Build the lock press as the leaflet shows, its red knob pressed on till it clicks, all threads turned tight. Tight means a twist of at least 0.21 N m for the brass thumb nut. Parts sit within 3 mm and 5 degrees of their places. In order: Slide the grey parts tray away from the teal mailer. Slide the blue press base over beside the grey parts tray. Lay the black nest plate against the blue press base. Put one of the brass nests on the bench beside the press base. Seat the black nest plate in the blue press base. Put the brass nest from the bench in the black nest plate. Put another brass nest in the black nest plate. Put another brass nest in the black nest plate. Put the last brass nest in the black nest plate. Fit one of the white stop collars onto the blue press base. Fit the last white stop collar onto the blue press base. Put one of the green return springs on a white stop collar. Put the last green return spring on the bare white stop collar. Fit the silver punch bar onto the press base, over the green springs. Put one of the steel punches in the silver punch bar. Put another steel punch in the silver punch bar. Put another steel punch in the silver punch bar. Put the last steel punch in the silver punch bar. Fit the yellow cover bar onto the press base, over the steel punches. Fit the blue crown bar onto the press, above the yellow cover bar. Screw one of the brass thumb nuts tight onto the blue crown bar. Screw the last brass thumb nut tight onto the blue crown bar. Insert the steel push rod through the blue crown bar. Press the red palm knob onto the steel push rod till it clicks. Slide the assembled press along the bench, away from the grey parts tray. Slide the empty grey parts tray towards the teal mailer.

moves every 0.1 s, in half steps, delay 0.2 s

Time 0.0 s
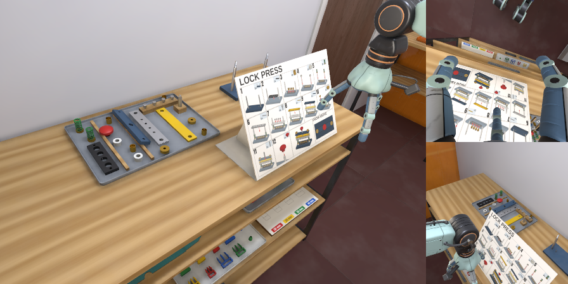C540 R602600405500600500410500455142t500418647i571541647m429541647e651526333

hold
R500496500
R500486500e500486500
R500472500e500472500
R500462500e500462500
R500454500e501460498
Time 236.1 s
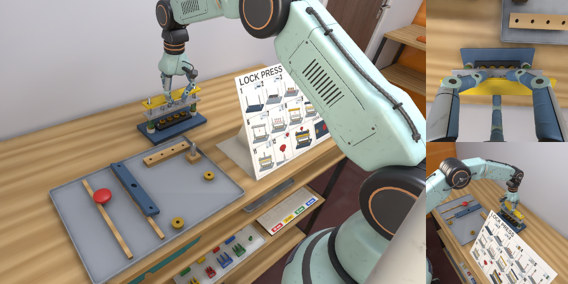C540 R483622451501600501402501481044t500472646i524513645m470517646e533532384

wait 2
R500512500
R499522501500500497500
R500524503
R500518500
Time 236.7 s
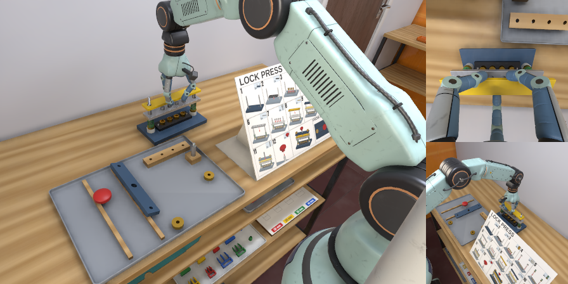C540 R483625451502600501402502481044t500472646i524513645m470517646e533534385

R500508500
hold
hold
Rm504496499
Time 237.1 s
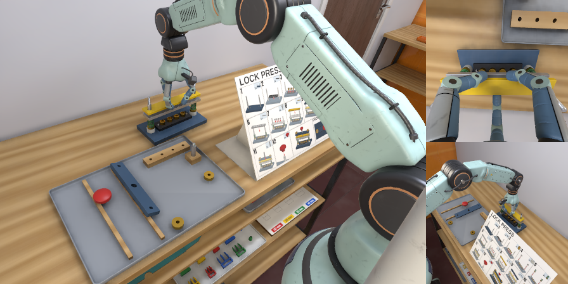C540 R483627451502600501402502481044t500472646i524513645m470517646e532535385

Rt500501500i499500500m501499500
Rt500499500i501501500m499501500
Rt500497500i503502500m497502500
Rt500494500i505503500m496502500
Rt500491500i507505501m495503500
Rm499501500
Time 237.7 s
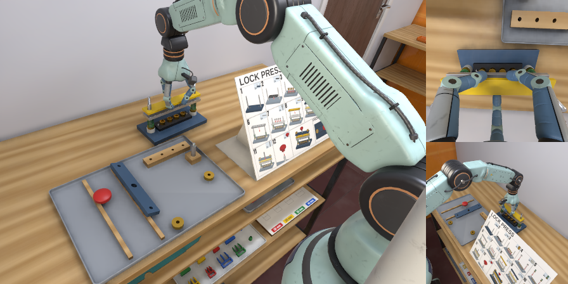C540 R483627451502600501402502481049t500470646i526514646m468518647e532535385

Rm501499500
R500498500m502499500
R500484500i501501500
R500468497t500504500i496498500m504498500
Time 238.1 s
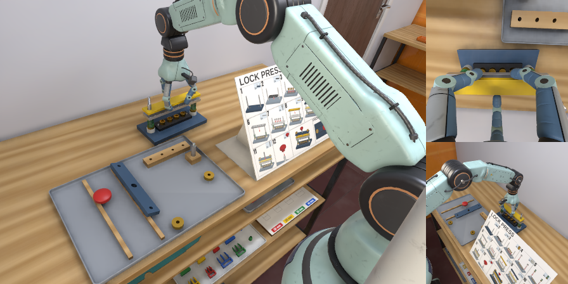C540 R483627451502600501402502481060t500462646i532518646m466519647e532535385

R501464484499504501500m504498500
R500470467497512503500t500504500i496498500m504498500
R496488445497520503500t500500501i499500500m501499500
R493502424496528504500t500503500i495497499m505497499
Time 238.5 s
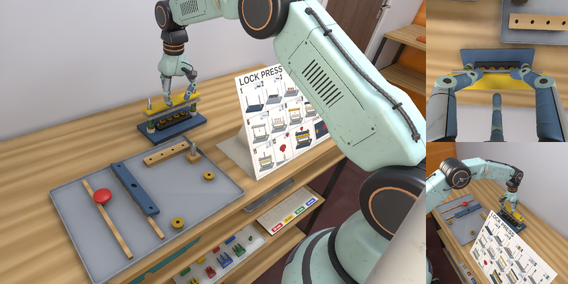C540 R483621449502600500401502484053t500465646i529517646m470518647e534529382

R492512407495532506500i499499500m502499500
R494514403495534506500t500504499i496498499m504498499
R494516403493534505500t500499500i501501500m499500500
R494516405492534506500t500500501m500500501
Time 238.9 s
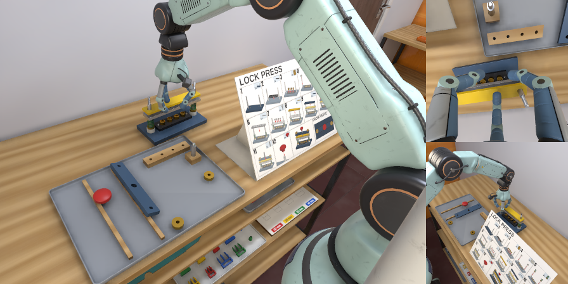C540 R481622431497600498400498505046t500468646i526515646m473516646e535517373

R492516404492534506500i502501501
R494514403490532505500
R494514403490534505500
R494516403490534505500
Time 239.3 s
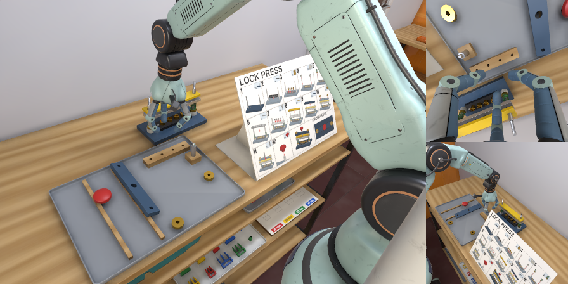C540 R480625410492600494405494531047t500468647i527516646m473516647e536510364

R495516404489532503500
R495516401489534503500
R494516403489534503500
R492516404489532503500
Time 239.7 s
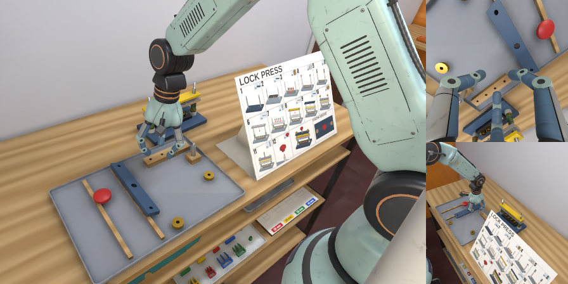C540 R478629388487599490416494555047t500469647i527516647m473516647e537505356

R494516411489530503500
R496518421489526501500
R497524446492518500500
R497528470496510502500
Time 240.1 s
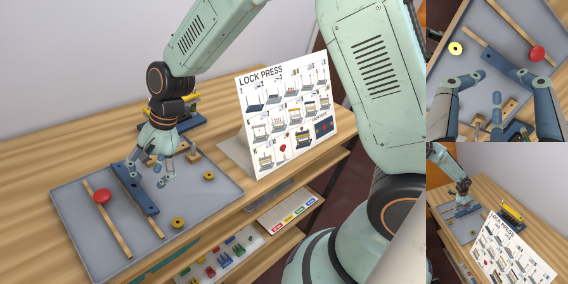C540 R476632370482598487430497572047t500469647i527516647m473516647e536503351

R499518489
hold
hold
R500500500
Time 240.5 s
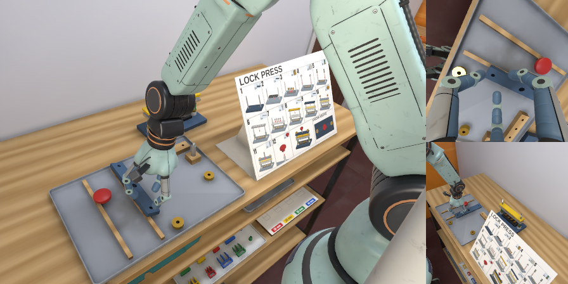C540 R476637362481597485437499578047t500469647i527516647m473516647e533504350

hold
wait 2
R499514501
R497528500499502499500
R497540500
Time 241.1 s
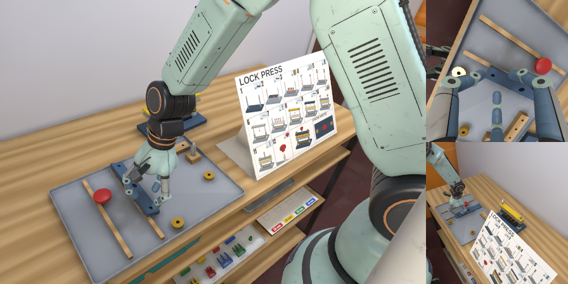C540 R476637362481597485437499578047t500469647i527516647m473516647e532504350

R499544501
R500538500
R500526500
hold
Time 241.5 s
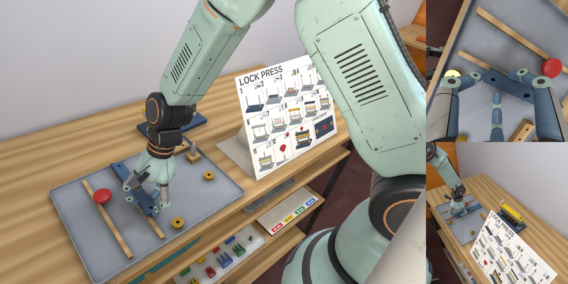C540 R475646362481597484438500578047t500469647i527516647m473516647e527510353

R501504499m499501500
hold
Rt500506499i495497500m499500500
hold
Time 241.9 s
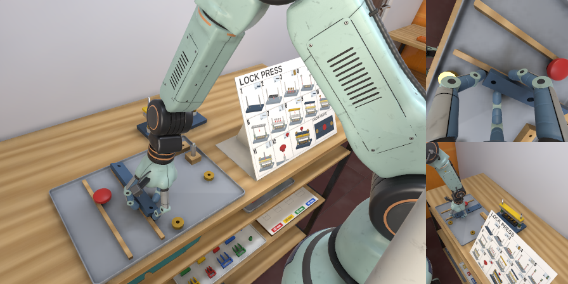C540 R475648362481597485438500578047t500469647i527516647m474516646e527511353

Rt500506500
Rt500501499i498499499m501499500
Rt500504498i493496497m506496498
Rt500508496i489494495m511493496
Rt500509497i487494495m512492496
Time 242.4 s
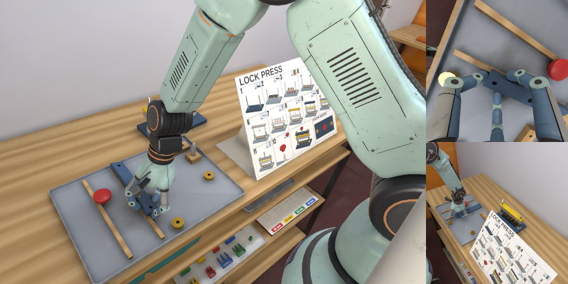C540 R475648362481597485438500578041t500473647i524514647m474516646e527511353

hold
Rm511495497
hold
hold
R499500499500498497500
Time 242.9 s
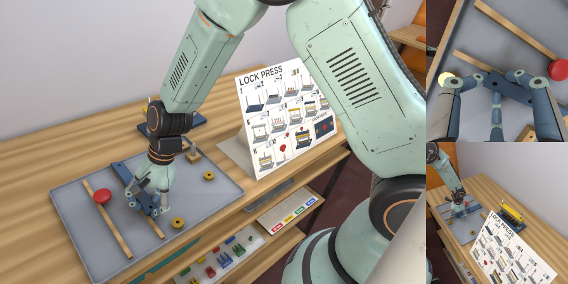C540 R475648362481597485438500578037t500475646i523513646m475513645e527511353

R499498499501498496500
R497496500503500494500m512496496
R497496500503500494500
R499496499503500494500t500504499i492497498m509498498
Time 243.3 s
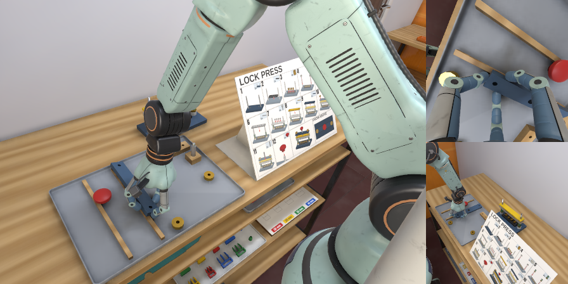C540 R475647362484598486437501578037t500475646i522513646m475514646e526511352

R499496499504500493500
R499496499504498493500m509498497
R499496499503498494500i492497497m510498497
R499496499503500494500
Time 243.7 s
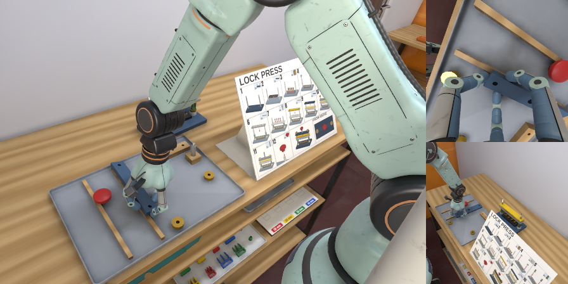C540 R475647362488599488437502578038t500475646i523513646m475514646e526511351

R500496500504500493500t500505498i491496496m511497496
R500496500504500493500t500506498i489495496m512497496
R499496499503500494500t500505498i490496496m511497496
R499496499501498493500t500503499i492497497m510498497
